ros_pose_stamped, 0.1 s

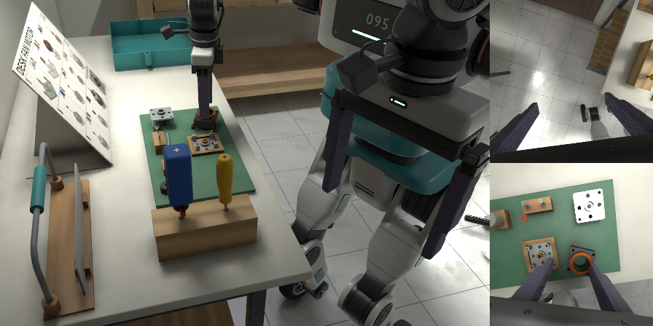R 290 -350 83, 1 1 -100, -68 -73 -1, 70. L 504 270 302, 0 0 -100, 0 -100 0, 128. Base. Camera 875 441 652, -54 -59 -61, -75 66 3
right_pose: {position: {x: 0.2896, y: -0.3495, z: 0.0828}, orientation: {x: -0.931, y: 0.365, z: -0.003, w: 0.004}}
right_gripper: {position: 0.0696}
left_pose: {position: {x: 0.5044, y: 0.2695, z: 0.3019}, orientation: {x: 1.000, y: 0.000, z: 0.000, w: 0.001}}
left_gripper: {position: 0.1280}
base: {forward: 0.0000, left: 0.0000, turn_left: 0.000}

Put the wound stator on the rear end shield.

right_pose: {position: {x: 0.2782, y: -0.3650, z: 0.0848}, orientation: {x: -0.916, y: 0.402, z: 0.001, w: -0.001}}
left_pose: {position: {x: 0.5045, y: 0.2700, z: 0.3015}, orientation: {x: 1.000, y: 0.000, z: 0.000, w: 0.000}}
base: {forward: -0.0001, left: 0.0001, turn_left: 0.000}
